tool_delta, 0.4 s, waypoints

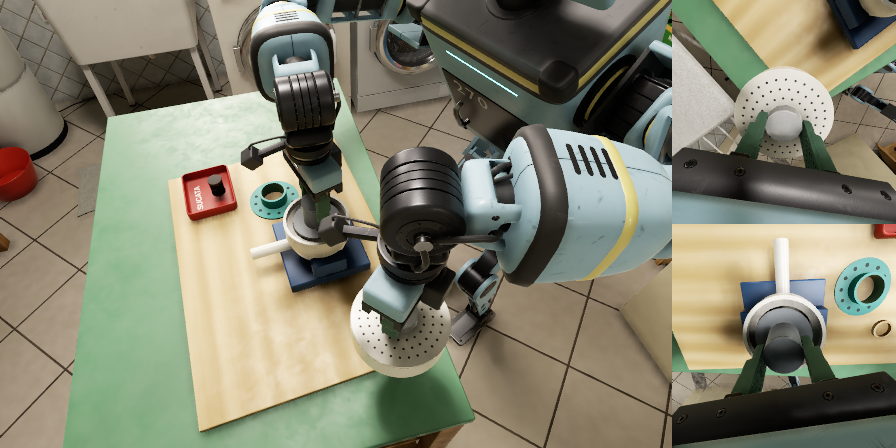R -55 552 461, -1 100 0, -49 0 87, 43. L 62 489 234, 0 100 0, 57 0 82, 42. Base. Camera 1536, -3 80 60, 100 4 0

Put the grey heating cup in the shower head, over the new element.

R500501507500500500498 L500500500500500500490 B500500500
